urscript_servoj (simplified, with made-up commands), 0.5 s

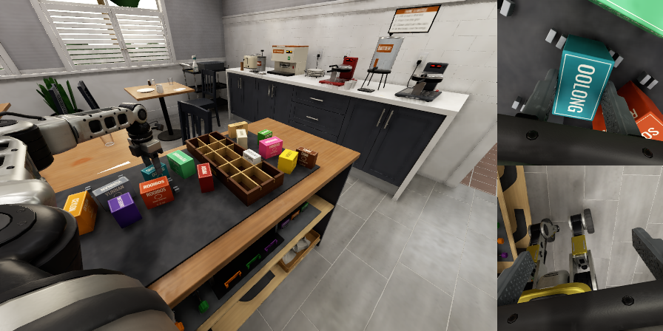R joints 118 55 -88 130 -61 98 -102, 291 -179 266, 0 0 -100, 0 -100 0, 110. L joints 69 86 -78 63 93 -82 -19, 342 650 75, 0 0 -100, 9 -100 0, 47. Torso joints 440. Base. Head 35 35. Camera 112 51 469, 66 47 -58, 58 -81 0
right: servoj([2.0630, 0.9529, -1.5300, 2.2736, -1.0626, 1.7135, -1.7767])
right: rq_move(0)
left: servoj([1.2101, 1.5015, -1.3570, 1.0963, 1.6161, -1.4332, -0.3241])
left: rq_move(146)
set_torso([0.440])
set_base([0.000, 0.000, 0.0000])
set_head([0.6181, 0.6191])

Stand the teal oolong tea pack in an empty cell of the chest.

left: servoj([1.2805, 1.5157, -1.2864, 1.1131, 1.5591, -1.5623, -0.3178])
left: rq_move(153)
set_base([0.000, 0.000, -0.0001])
